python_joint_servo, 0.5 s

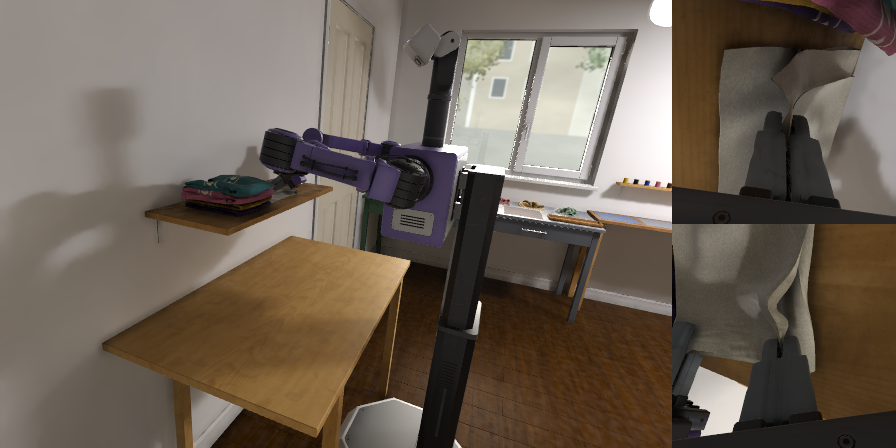R joints 91 46 96 89 94 79 13, 571 -100 372, 8 63 -78, 9 -78 -62, 2. L joints 103 27 80 111 -100 -99 32, 567 39 371, 76 5 -65, 65 2 76, 7. Torso joints 833. Base. Camera -125 1087 638, 37 -88 -29, -91 -41 7
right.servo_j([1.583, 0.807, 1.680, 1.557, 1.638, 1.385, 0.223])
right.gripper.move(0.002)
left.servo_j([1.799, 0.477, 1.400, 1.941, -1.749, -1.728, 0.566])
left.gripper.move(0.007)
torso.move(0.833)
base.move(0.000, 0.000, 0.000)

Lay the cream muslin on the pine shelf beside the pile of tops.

right.servo_j([1.562, 0.815, 1.673, 1.576, 1.632, 1.358, 0.229])
right.gripper.move(0.000)
left.servo_j([1.776, 0.476, 1.369, 1.969, -1.823, -1.735, 0.616])
left.gripper.move(0.004)
